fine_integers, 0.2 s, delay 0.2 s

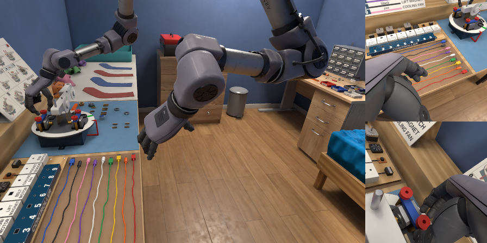R 350 -421 144, -6 4 -100, 100 2 -6, 29, tips 15 25 124, 22 69 126, 5 69 126, -11 40 66, -27 37 59. L 180 210 268, -53 -26 -81, -77 55 32, 96, tips 15 12 123, 26 -105 124, 5 -106 125, -16 -106 122, -40 -102 103. Base. Camera 493 598 568, -60 -65 -46, -75 66 5
35004,-42080,14374,-21489,-21916,156,2928,1537,2477,12442,2246,6932,12573,500,6878,12552,-1134,4047,6578,-2696,3718,5907,17968,21038,26844,12495,-21773,-465,9600,1504,1199,12309,2592,-10543,12443,500,-10620,12530,-1612,-10634,12168,-3973,-10203,10318,0,0,0

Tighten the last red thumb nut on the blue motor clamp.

34950,-42185,14412,-11487,-28145,-748,2951,1545,2486,12443,2217,6927,12573,500,6883,12549,-1145,4046,6588,-2723,3711,5915,17986,21071,26852,12498,-21783,-480,9600,1500,1194,12310,2592,-10540,12445,500,-10616,12531,-1612,-10633,12168,-3972,-10201,10319,-1,-2,0
